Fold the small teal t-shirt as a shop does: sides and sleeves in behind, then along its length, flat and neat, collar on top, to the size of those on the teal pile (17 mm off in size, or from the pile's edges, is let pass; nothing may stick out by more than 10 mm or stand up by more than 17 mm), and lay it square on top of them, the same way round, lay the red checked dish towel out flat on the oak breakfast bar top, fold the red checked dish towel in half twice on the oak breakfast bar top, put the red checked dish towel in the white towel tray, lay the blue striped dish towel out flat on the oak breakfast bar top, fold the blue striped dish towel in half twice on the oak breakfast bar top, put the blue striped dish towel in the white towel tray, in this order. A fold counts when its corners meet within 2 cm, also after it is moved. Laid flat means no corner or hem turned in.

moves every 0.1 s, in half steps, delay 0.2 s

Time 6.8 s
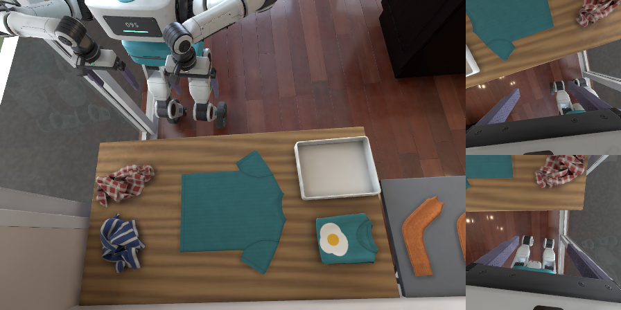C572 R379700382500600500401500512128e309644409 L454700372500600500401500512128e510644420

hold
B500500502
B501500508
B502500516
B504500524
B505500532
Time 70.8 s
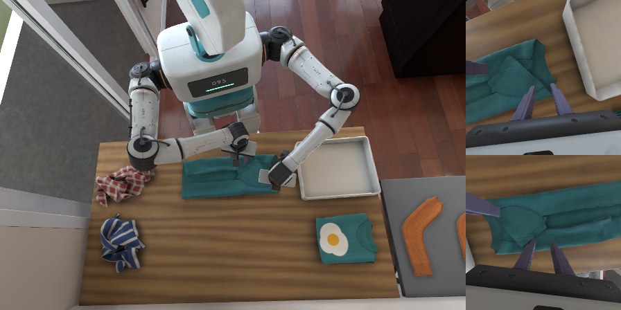C572 R491762325499600494402500521040e424668305 L524766300500600509599501488034e574680348

R566510512498484498500 L501502485500484500500
R566508510498486498500
R566508510498486498500
R564510510498486498500
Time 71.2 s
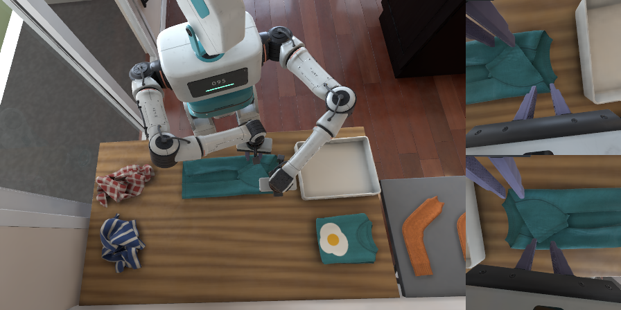C572 R508764328499600493400500509036e441673309 L524766296499600509600500504034e571680346

R564510510498486498500
R560510511500486498500 L500502500
R538516506500490500500 L500510500
R513520501 L500520500
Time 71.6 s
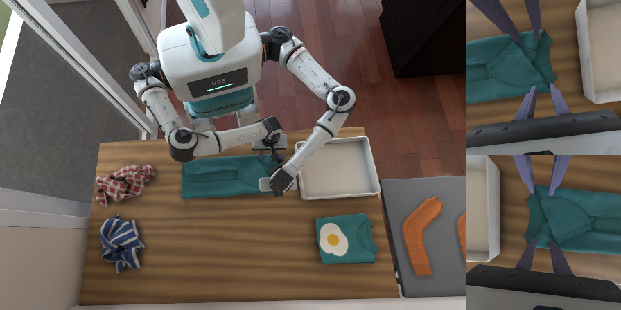C572 R522766330500600492400500497036e453677315 L524767296499600509600500504034e571680346

R500522498 L500524500
R500522500 L500522500
R500522500 L500522498
R500522500500500498497 L500520500
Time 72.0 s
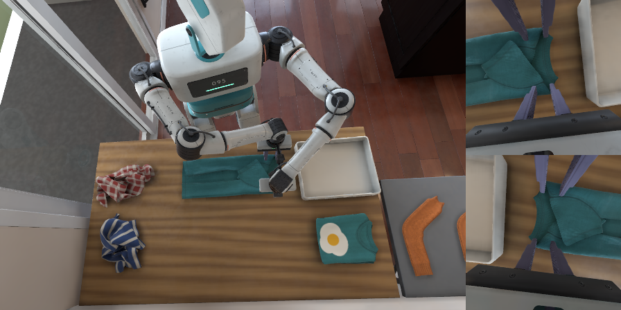C572 R523770330500600492400500496036e455680316 L524771296499600509600500504034e570681346

R500514500 L500512500
hold
L500504500
hold
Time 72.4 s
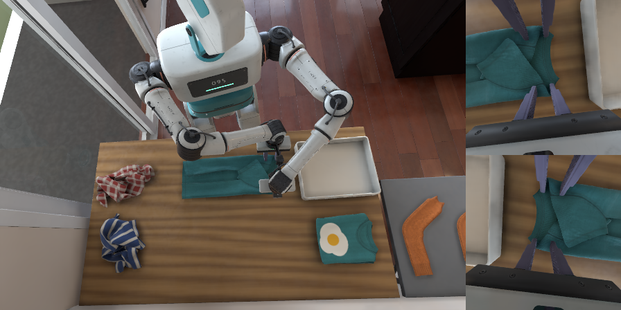C572 R523773330501600491400500496033e455682316 L524774296499600509600500504034e570683345

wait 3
Re494534493
Re488560492
Re486562493
Re485580495
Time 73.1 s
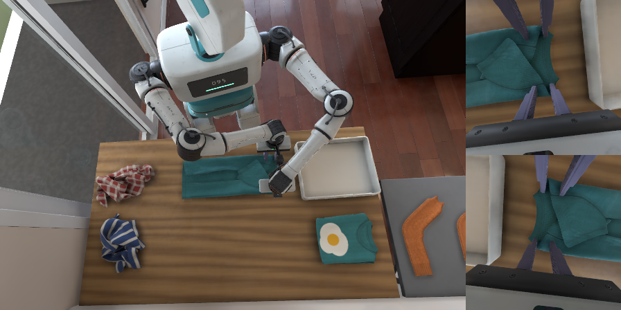C572 R523774330501600492400500496033e454686315 L524774296499600508600501504034e570683345

R500504498500502502500e493568504
R500506498498502509500e509542514 L500504500501498506500
R500506498499500513494 L502506500501498514492
R498504498498500511500 L500504500499500513500
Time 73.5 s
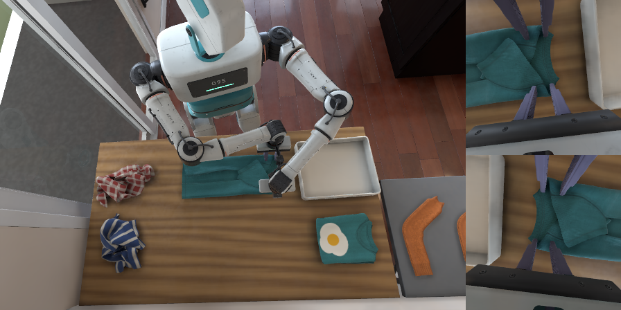C572 R523773330500600492400500496033e452697314 L524774296499600508600501504034e570683345

R494504499499500506490 L496504501499500504490
R492506500499500504500 L496504501500500502494
R493506497499500504492 L496504501500500502490
R493504497 L496504501
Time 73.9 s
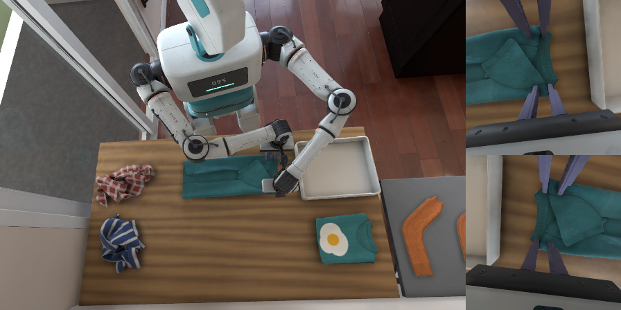C572 R523774330493599491400493496023e455699317 L524774296492599508600508504021e573685347

R491504498501502504495 L496504501500500502495
L494504499
R494504499498500502496 L496504501500498502497
R494504499499500504500 L494504501501500504500
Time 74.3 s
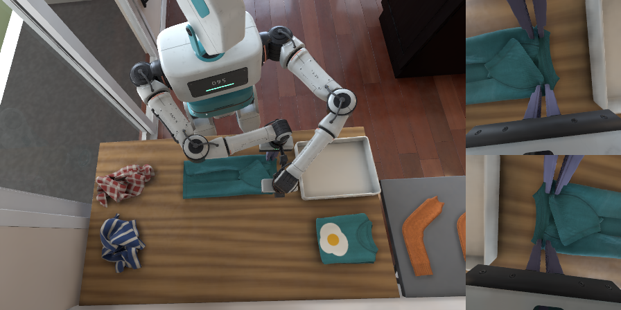C572 R522774330491599491400491497011e456699317 L523774296490599508599509504010e573685347

R493504497 L494504501
R493504497 L496504499500500502500
R491504498501500504500 L494504499
L496504501500500502500
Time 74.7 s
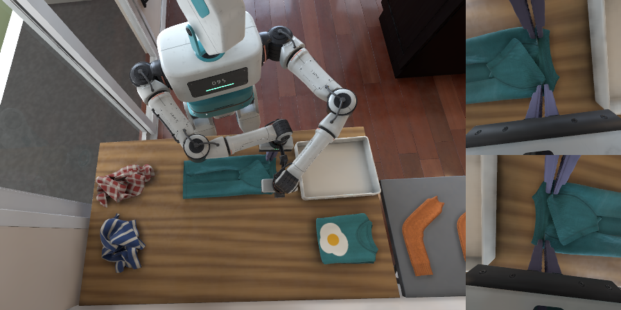C572 R521774330490599491401489497006e456699318 L522774296489599508599511504006e573685348

hold
L498504500
R498504498500500500500
hold
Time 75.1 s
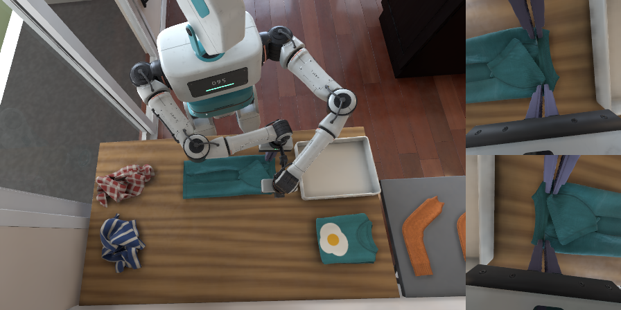C572 R521774330488599491401488497006e456699318 L522774296488599508599512505006e573686348

hold
R484490500500500498500 L484490500502500498500
R469476499501500496500e466498475 L469476499501500496500
R464468496501500494500 L465468498501500494495
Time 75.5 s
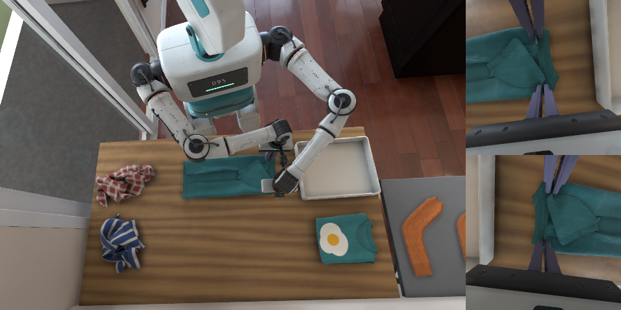C572 R520773330489599491401489497006e456699318 L521773296488599508599512505006e573686348

R467468497501500494500 L467466499501500494500
R469468499501500496500 L469466499501500494500
R469468499501498496500 L469468499501502494500
R467468499501498496500 L467468497499502494500
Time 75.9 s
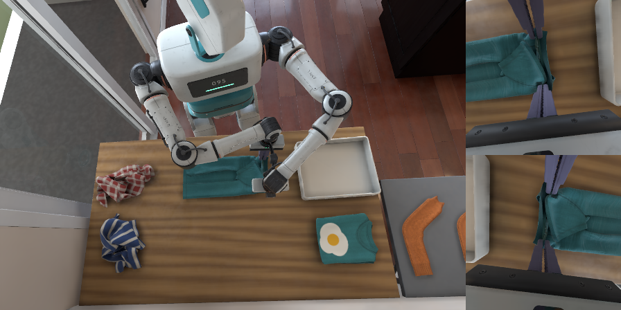C572 R512766330494599491400494497006e445696310 L513766295493599509600506505002e567681343

R467468499501500496500 L467468497501500494500
R469468499501500494500 L469468499501500494500
R469468499501500494500 L469468499501500496500
R467468499501500496500 L467468497501500496500
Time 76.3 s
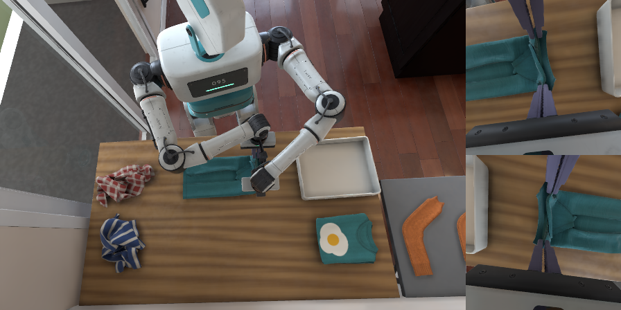C572 R506759329498600491400498496006e438694307 L507759295498600509600502504002e562678341

R467470499501500496490 L469468497501500494500
R467468499501500496500 L469470499500502492500
R467468497499500496500 L467468499499502494500
R469468499501500494500 L467468499499500494500
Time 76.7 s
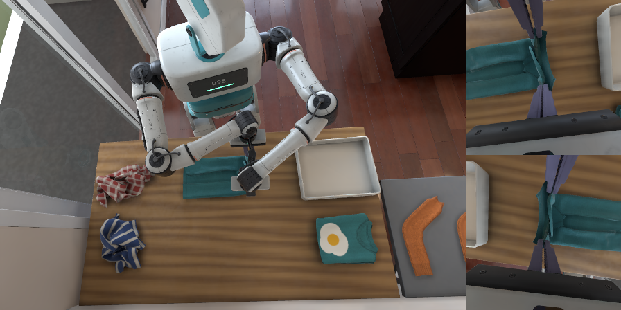C572 R498752329503600492400503496006e429691304 L500752294502600509600498504002e554674338

R469470499501498494500 L469468497501500494500
R469470499501498494500 L469468497501500494500
R469468499501500496500 L469468499501500494500
R469468499501500496500 L469468499501500494500
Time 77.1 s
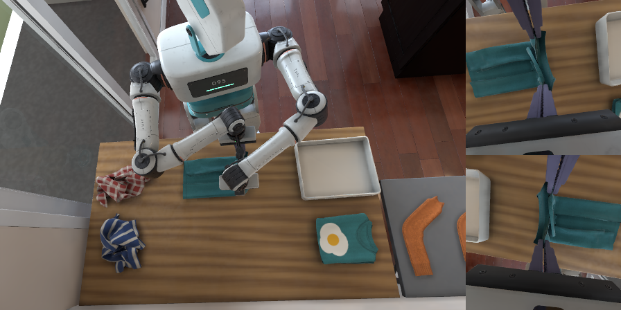C572 R491745329508599491400508495004e420689302 L492745294507599509600493503002e546670336

R467468499501500494500 L469468497501502494500
R467468499501500494500 L467470497501502494500
R469470499501500496500 L469472499499500494500
R484482500 L482482500
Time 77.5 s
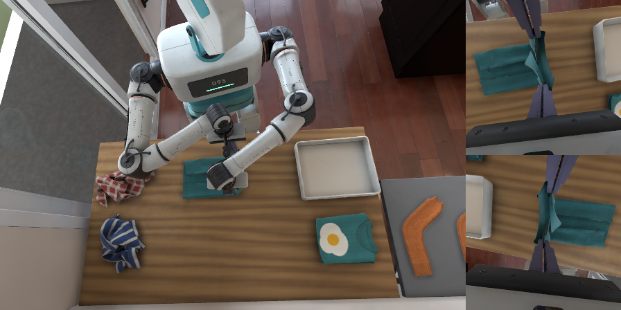C572 R483737329513599492401513495004e408685302 L484737294512599510599488502002e534666335

R496496501
L502500500
hold
hold
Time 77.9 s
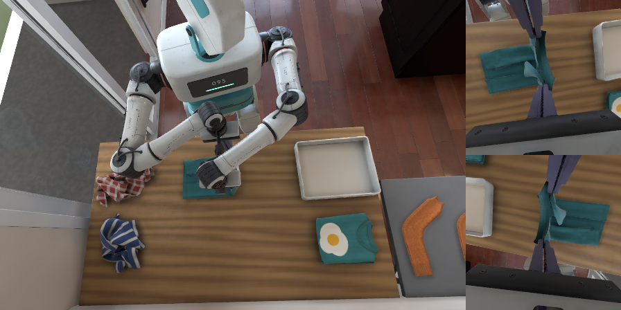C572 R481735329514599492401514495004e406684302 L482735294513599509599487503002e531665335

R500500500
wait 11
L502500500 B500500499
R502500500 B500500498
R502500500500498498500 L504500499 B500500496
R502500502 L504500501 B500500495
R504500501500498500500 L506500501502498498500 B500500493
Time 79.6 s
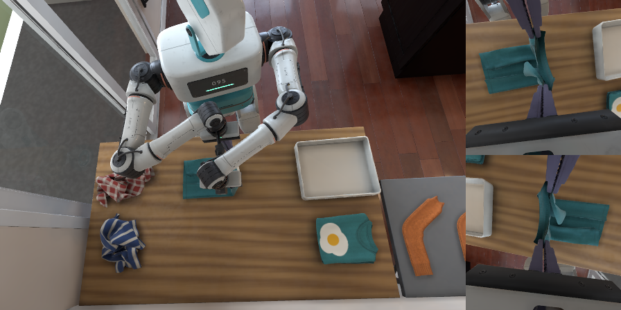C572 R481735328514599492401514495004e405685302 L482735294513599509599487502002e531665335

R506500501 L509500502 B500500491
R506500501500498500500 L511500502500496500500 B500500490
R509500502500496500500 L513500501 B500500489
R513500503500496500500 L515500503500496500500 B500500487
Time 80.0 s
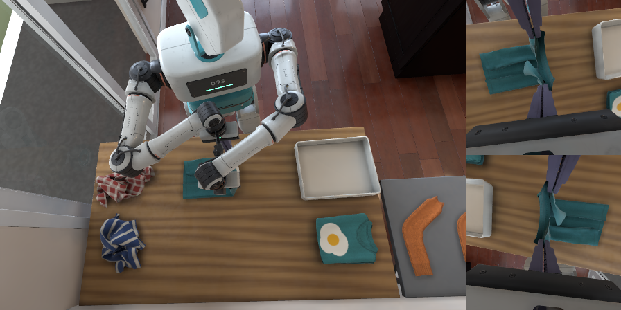C572 R480735328514599492401514496004e404685303 L481735294514599509599486501002e530665334

R513500503500496500500 L519500502500496500500 B500500486
R513500503500494498500 L521500502500494500500 B500500485
R515500503500494498500 L521500503500494500500 B500500484
R517500502500494500500 L524500505500494500500 B500500482
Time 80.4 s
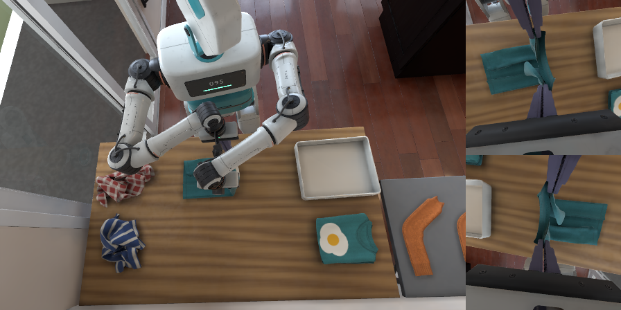C572 R479735328514599492401513497004e403684305 L480735293514599509599486500002e531664332

R517500502500494500500 L525498503500494498500 B500500481
R517500504500494500500 L527498502500494498500 B500500480
R519500504500492500500 L530500504500492500500 B500500480
R522500505502492500500 L532500505500492500500 B500500479
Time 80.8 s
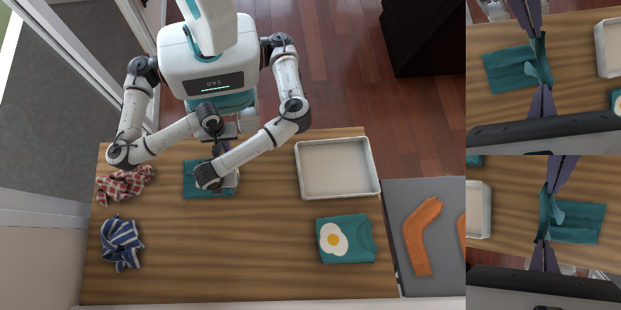C572 R479735328514599491401514498004e400684310 L479735293514599508599486500002e532663328

R524500505502492498500 L532500505502492500500e526490506 B500500478
R524500505500492498500 L532500505502492500500 B500500477
R524500505500492500500 L534500505500492500500 B500500477
R526500505500492500500 L536500504500492500500 B500500477
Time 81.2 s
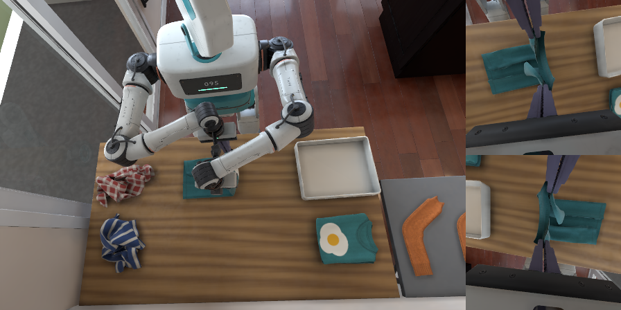C572 R478735328514599492401514498004e398684313 L478735293514599509599486499002e534662325

R526500505500490500500 L536500504500490500500 B500500476
R524498505500490498500 L536500504500490498500 B500500476
R526498505500492498500 L538498506500490498500 B500500476
R526500505500490500500 L538498506502492500500 B500500476
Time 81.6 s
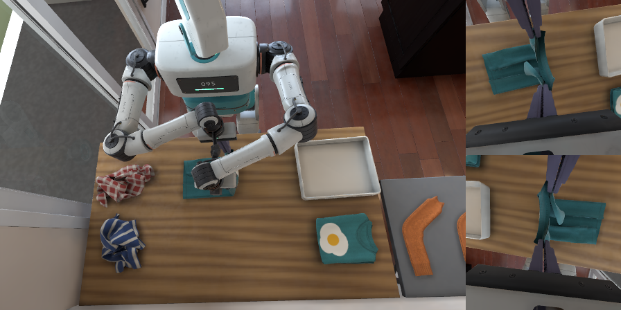C572 R478735328514599492401514498004e397684317 L478735293513599509599487499002e535661321

R526500505500490500500 L538500506502492500500 B500500476
R526500505500490500500 L538502504500490500500 B500500477
R526500505500492500500 L538500504500490500500 B500500477
R528500506500492498500 L538500506500490498500 B500500478
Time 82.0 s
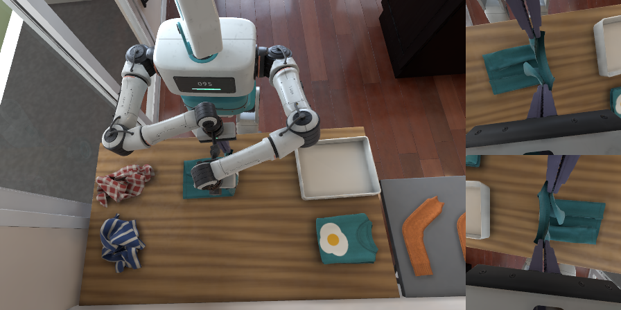C572 R478735328514599492401514498004e396684322 L478734293514599509599486498002e537661317

R526500505500490498500 L536500506500492498500 B500500478
R524500505500490500500 L534500505500492500500 B500500479
R524500505500492500500 L534500505502492500500 B500500479
R523500503500492500500 L534500505502492500500 B500500480
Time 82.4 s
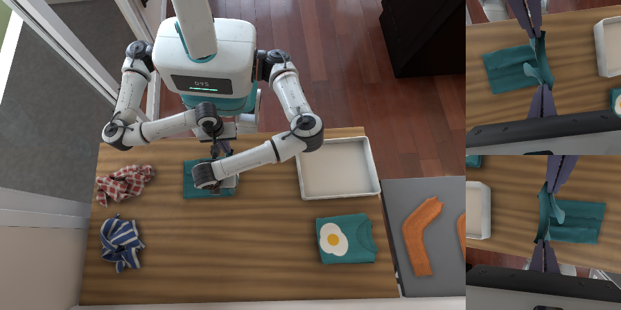C572 R478735328514599492401514498004e395684326 L478735293514599508599486499002e539661314

R521500503500492498500 L532498505500492500500 B500500481
R521500503500492498500 L531500503500492498500 B500500483
R522500505500492500500 L530500504500492498500 B500500484
R519500504500494500500 L528500504500492500500 B500500485
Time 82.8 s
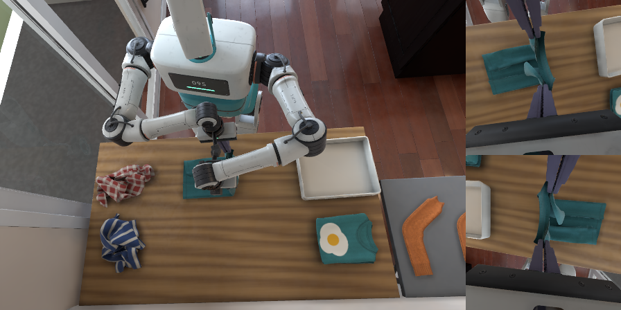C572 R478735328514599492401514498004e395683330 L478735293513599509599487499002e540661311

R517500502500494500500 L528500504500494500500 B500500486
R517500502500494500500 L523500503500494500500 B500500487
R515500503500494500500 L521500502500494500500 B500500489
R513500503500494500500 L521500502500494498500 B500500490
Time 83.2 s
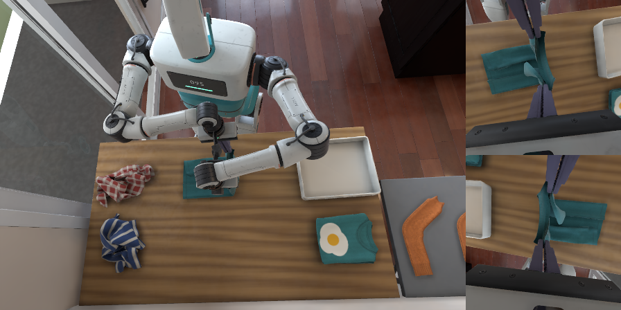C572 R479735328514599492401514497004e396683333 L479735293514599509599486500002e542661309

R513500503500496500500 L519500502 B500500492
R511498502500496500500 L515498503500496500500 B500500493
R509498502 L513500503 B500500495
R509500502500498498500 L511500502502498500500 B500500496
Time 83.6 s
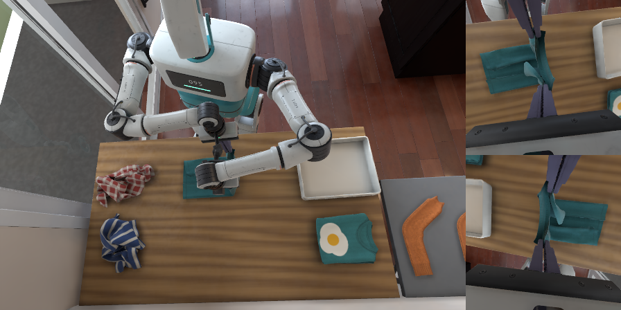C572 R480735328514599492401514496004e396683334 L480735293514599509599486501002e543661308

R506500501500498498500 L508500500
R504500501500498500500 L506500501500498500500
R504500501 L506500501
L504500501500498500500
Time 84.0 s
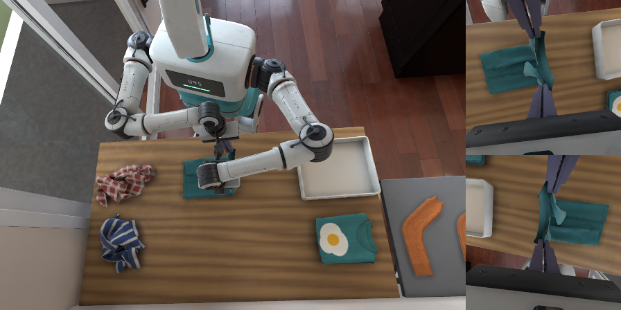C572 R480735328515599492401514495004e397683335 L481735293514599509599486502002e544661308

hold
R500500500
hold
hold
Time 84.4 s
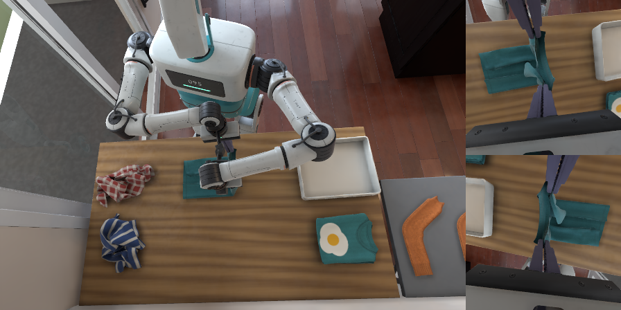C572 R481735328514599492401514495004e398683335 L482735294513599510599486503002e545662308

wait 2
R487500499500500498500 L487500499500500498500
R475502499501500496500 L475502499501500496500
R469502499501500494500 L471502498501500494500
R469504499 L471504498
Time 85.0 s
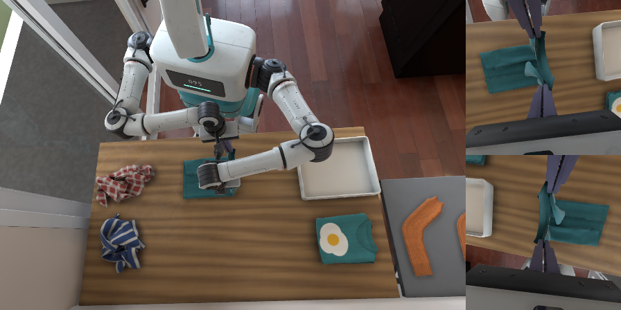C572 R478735328516598492401515495004e394683335 L480735294515598510599485503002e542661307

R471514498501500496500 L471514498499500496500
R471526498501498494500 L471524498499502494500
R467530499501498494500 L469528499500502492500
R467528499501500494500 L469528499500500492500
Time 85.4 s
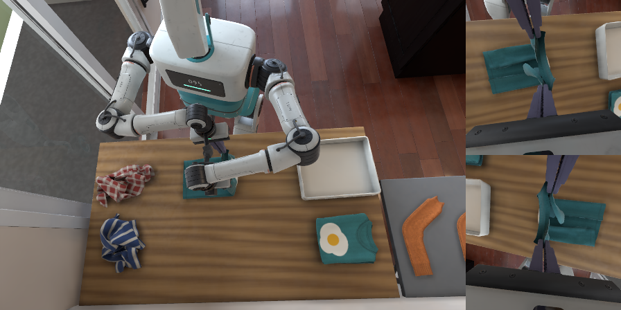C572 R473737328519598492402519495004e387686337 L474737293518598510598482503002e535661305

R469528499501500494500 L469530499501500494500
R471530498500500492500 L469530499499500494500
R469530499500500492500 L469528499499500494500
R467528499501498494500 L469528499501502494500
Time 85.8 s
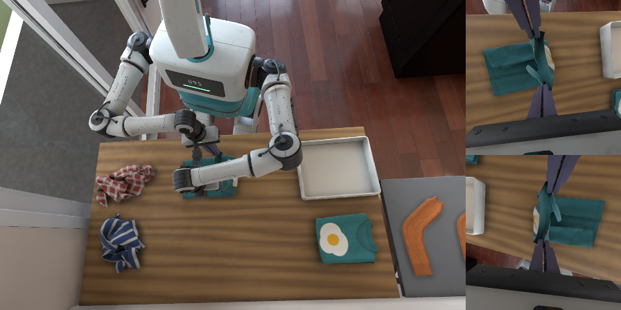C572 R465744328525596492403525494004e374693341 L466744293524596510597475502002e522665302

R469528499501498494500 L469530499501502494500
R471528498501500494500 L469530499499500494500
R469528499501500494500 L469528499498500492500
R469530499501500494500 L471528498500502492500
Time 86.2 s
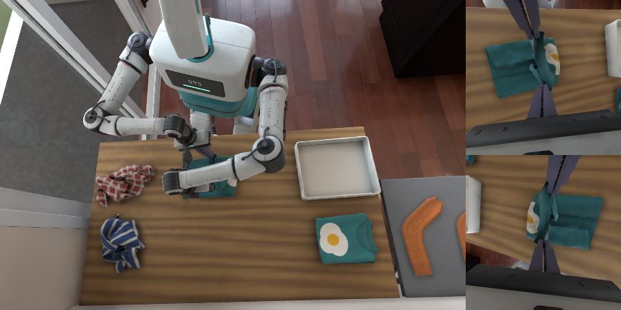C572 R458751328530595493405530494004e365699347 L459751293529595510596470502002e511669302

R469530499500500492500 L469528497501502494500
R469528499500500492500 L469528497499500494500
R469528499501500494500 L469530499499500494500
R469530499501500494500 L469530499501502494500
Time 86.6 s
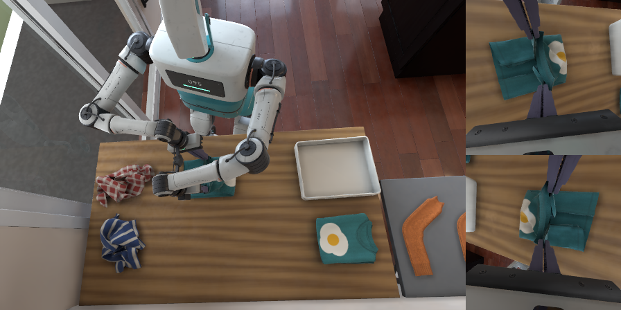C572 R452757327535593493406535493004e358703353 L453756293534593510594466501002e502673303

R469530499501500494500 L469530499501502494500
R471526498501500494500 L471526498499500494500
R481516498 L484516500499500496500
hold
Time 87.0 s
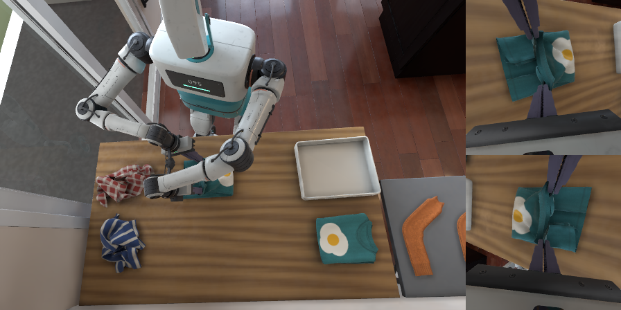C572 R445763327540592493408539493004e350707361 L446763292539592510592461500002e490679305

hold
hold
hold
R490504500501498496500 L489504498498500500500
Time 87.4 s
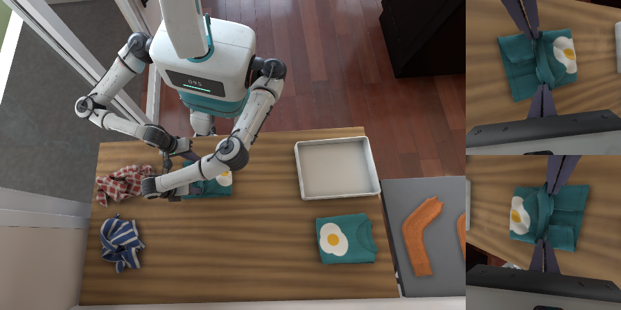C572 R443764327540591493409540493004e348708364 L445764292540591510592460500002e487681307

R482510500 L479510497495500503500
R475512499499500494500 L474512495493500504500
R475512499499500494500 L476512495493500504500
R475512499501500496500 L477512497495500505500
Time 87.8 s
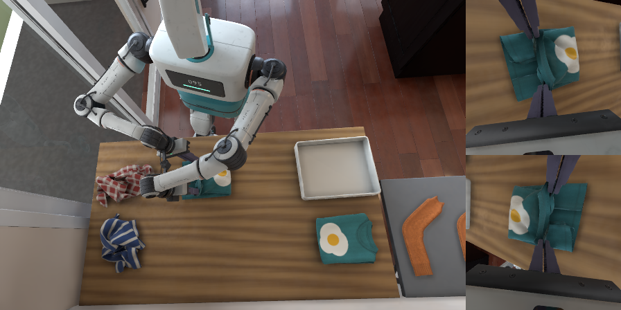C572 R440766327543590494410542493004e346709366 L442766292538592508592461501002e485682308

R477512499501500496500 L475512497495500505500
R477512499501500496500 L474512495493500504500
R477512499 L477510497493500504500
R485508499500500498500 L485506499
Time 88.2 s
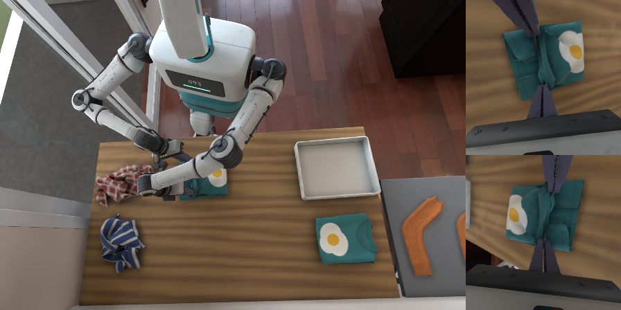C572 R435768327546589494411546493004e342710372 L436768291535593504593465503002e482683309

R496502501
hold
hold
hold
hold
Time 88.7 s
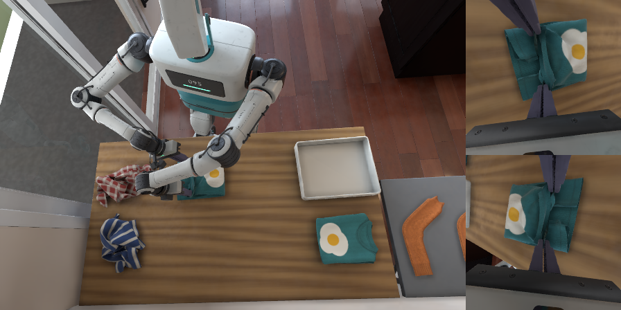C572 R433769327547588493412547493004e340710376 L434769291534594501594466504002e480684310

R516484500501500504500 L516484500
R531466501501500506500 L533466501502500502500
R540460503500500508500 L541460501
R540460503499500506500 L541460501502498502500
R537460502499500504500 L539460501502500502500
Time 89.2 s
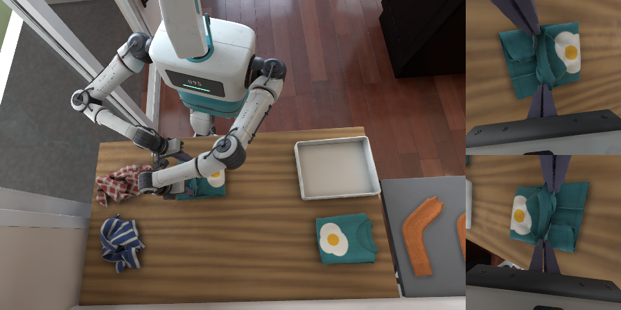C572 R438764327544590494410543493004e344708369 L440764291533594502594467503002e488679307

R539460501501500504500 L537462502504500501500
R540462503501500506500 L537462502504500501500
R538462504500500508500 L539460501502500502500
R537462502500500508500 L540462503501500504500
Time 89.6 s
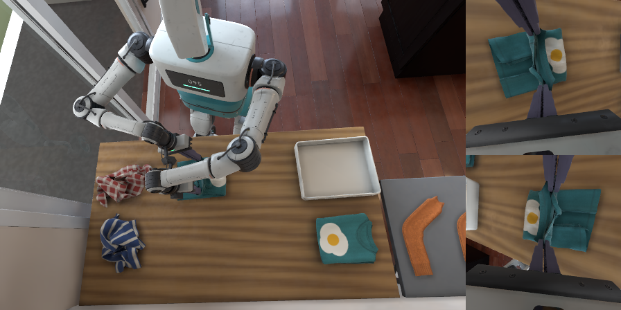C572 R446756327540591494409540493004e349705362 L447756291531595504595469503002e496674304

R539462501500502508500 L540462503501500506500e555466498
R539464501500502510500 L539464501501498506500
R538462504500500510500 L540464503499498506500
R537462502498500511500 L540464503499500506500
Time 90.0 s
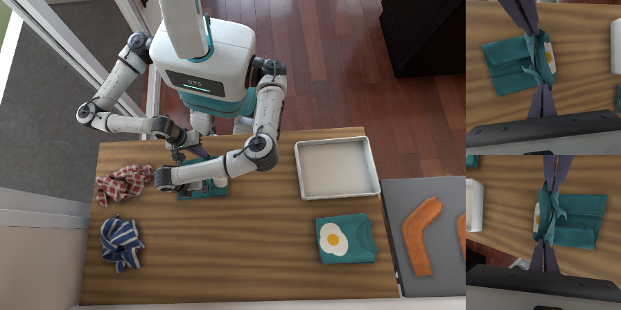C572 R454747328534594493406533494004e358699351 L456747292527596504596472503002e508667303

R539464501498500511500 L540462503501500506500
R540464503500502510500 L539462501501500506500
R537464502500502510500 L537464502499500506500
R537464502498500511500 L538464504499500506500
